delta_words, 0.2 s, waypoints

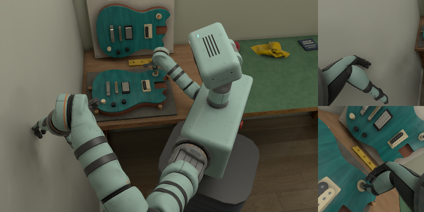R 0 1145 1228, 0 100 0, -14 0 99, 11, tips 13 27 104, 18 49 105, 3 52 105. L -258 680 456, 0 100 0, 92 0 -39, 81, tips 13 10 103, 18 -89 104, 4 -90 105. Base. Camera 1223, 1 76 65, 100 -2 0

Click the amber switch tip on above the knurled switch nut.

R right 1 up 8 open 28t500486500i500516500m500513499 L right 0 tipaway 0m500500500 B500500500
